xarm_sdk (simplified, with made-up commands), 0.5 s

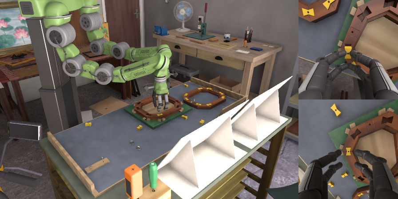R 597 -200 984, 0 0 -100, -48 88 0, 32, tips 19 -24 147, 18 24 146, -18 24 146, -18 -24 146. L 585 39 964, 0 0 -100, -29 -96 0, 5, tips 18 10 146, 18 -12 146, -18 -6 144, -18 5 144. Base. Camera 759 -1353 1633, -17 87 -46, 98 18 -2
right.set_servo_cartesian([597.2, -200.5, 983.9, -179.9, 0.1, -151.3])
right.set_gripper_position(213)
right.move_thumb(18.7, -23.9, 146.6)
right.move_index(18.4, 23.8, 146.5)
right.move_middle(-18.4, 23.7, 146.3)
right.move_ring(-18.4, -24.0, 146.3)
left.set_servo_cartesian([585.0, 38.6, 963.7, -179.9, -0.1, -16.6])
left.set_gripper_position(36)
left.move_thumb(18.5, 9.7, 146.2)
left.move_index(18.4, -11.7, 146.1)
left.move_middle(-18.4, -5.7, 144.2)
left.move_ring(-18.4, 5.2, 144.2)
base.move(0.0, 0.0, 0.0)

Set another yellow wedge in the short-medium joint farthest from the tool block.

right.set_servo_cartesian([597.1, -200.7, 983.9, -179.8, 0.1, -151.2])
right.set_gripper_position(215)
right.move_index(18.4, 24.1, 146.6)
right.move_middle(-18.4, 23.8, 146.2)
right.move_ring(-18.4, -24.1, 146.2)
left.set_servo_cartesian([585.6, 38.3, 952.3, -179.8, -0.1, -16.6])
left.set_gripper_position(0)
left.move_thumb(18.5, -1.3, 141.4)
left.move_index(18.4, 4.3, 139.1)
left.move_middle(-18.4, 5.3, 139.2)
left.move_ring(-18.4, -5.8, 139.2)
